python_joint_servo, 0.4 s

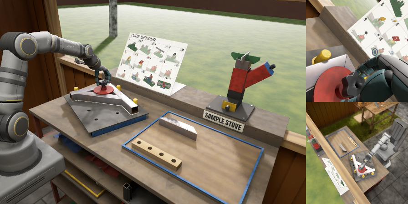R joints -28 24 -17 90 -5 33 17, 578 122 125, -2 -3 -100, 100 2 -2, 52, tips 12 7 104, 17 71 105, 3 71 105. Torso joints 457. Base. Camera -133 -716 604, 72 50 -48, 59 -81 4
arm.servo_j([-0.490, 0.412, -0.289, 1.574, -0.084, 0.571, 0.291])
arm.gripper.move(0.052)
arm.move_thumb(0.012, 0.007, 0.104)
arm.move_index(0.017, 0.071, 0.105)
arm.move_middle(0.003, 0.071, 0.105)
torso.move(0.457)
base.move(0.000, 0.000, 0.000)

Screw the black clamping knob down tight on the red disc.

arm.servo_j([0.094, 0.577, 0.255, 1.304, 0.362, 0.906, -1.027])
arm.gripper.move(0.051)
